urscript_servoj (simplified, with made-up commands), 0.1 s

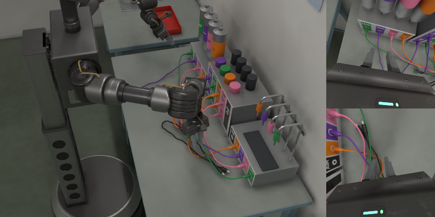R joints 100 37 -122 108 -73 -10 48, 498 -346 123, 8 -23 -97, -93 -37 1, 22. L joints 112 45 -124 128 -59 -33 -13, 538 299 219, 57 0 -82, 0 -100 0, 34. Torso joints 785. Base. Camera 110 -1380 1420, 16 69 -70, 97 -23 -1
right: servoj([1.7396, 0.6509, -2.1298, 1.8935, -1.2827, -0.1670, 0.8432])
right: rq_move(203)
left: servoj([1.9486, 0.7870, -2.1649, 2.2350, -1.0287, -0.5781, -0.2322])
left: rq_move(177)
set_torso([0.785])
set_base([0.000, 0.000, 0.0000])

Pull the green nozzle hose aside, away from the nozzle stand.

right: servoj([1.6748, 0.6104, -2.1199, 1.8086, -1.2318, -0.1646, 0.8580])
left: servoj([1.9531, 0.7846, -2.1643, 2.2386, -1.0329, -0.5757, -0.2255])
set_torso([0.784])
set_base([0.000, 0.000, -0.0003])
